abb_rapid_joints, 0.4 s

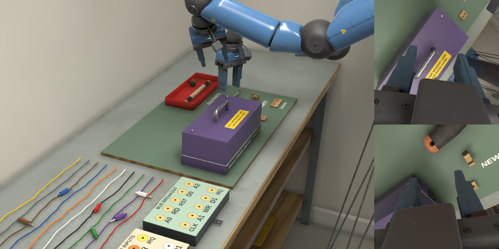R joints 16 10 96 0 -106 39, 481 -333 124, 0 1 -100, -83 -56 -1, 50. L joints -26 47 61 32 -107 -52, 563 -147 288, -26 -43 -86, -96 4 28, 55. Torso joints 819. Base. Camera 788 1435 873, -9 -89 -45, -100 8 2
T_ROB_R: MoveAbsJ [16.5,10.5,95.9,0.4,-106.3,39.5], vmax, fine, tool0;
T_ROB_R: g_MoveTo 50.2;
T_ROB_L: MoveAbsJ [-26.2,46.7,60.6,31.8,-107.5,-52.5], vmax, fine, tool0;
T_ROB_L: g_MoveTo 55.2;
Set_torso [819.1];
Set_base [0.0,0.0,0.0];

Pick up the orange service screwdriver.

T_ROB_R: MoveAbsJ [21.8,11.1,91.9,0.0,-103.3,-14.3], vmax, fine, tool0;
T_ROB_L: MoveAbsJ [-28.6,47.9,61.4,43.3,-106.3,-10.5], vmax, fine, tool0;
Set_base [0.1,-0.1,0.0];
